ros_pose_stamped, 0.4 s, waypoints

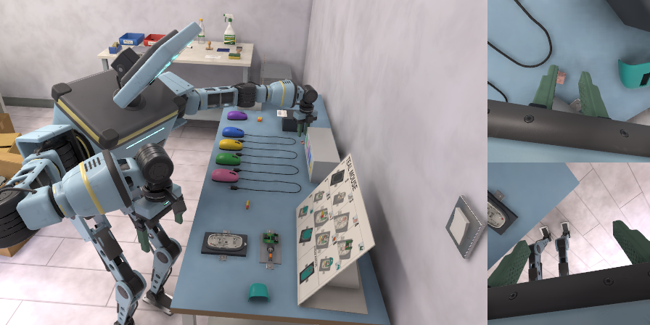R 464 -249 1052, 0 0 -100, 0 -100 0, 110. L 409 785 862, -1 0 -100, 53 85 0, 29. Base. Camera 970 -716 1699, -43 72 -54, 85 53 3
right_pose: {position: {x: 0.4637, y: -0.2491, z: 1.0517}, orientation: {x: 1.000, y: 0.000, z: 0.000, w: 0.000}}
right_gripper: {position: 0.1100}
left_pose: {position: {x: 0.4088, y: 0.7846, z: 0.8620}, orientation: {x: -0.277, y: -0.961, z: 0.001, w: 0.004}}
left_gripper: {position: 0.0289}
base: {forward: 0.0000, left: 0.0000, turn_left: 0.000}

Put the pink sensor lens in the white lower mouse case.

right_pose: {position: {x: 0.4636, y: -0.2489, z: 1.0518}, orientation: {x: 1.000, y: 0.000, z: 0.000, w: 0.000}}
left_pose: {position: {x: 0.4185, y: 0.7696, z: 0.8415}, orientation: {x: -0.298, y: -0.955, z: 0.000, w: 0.005}}
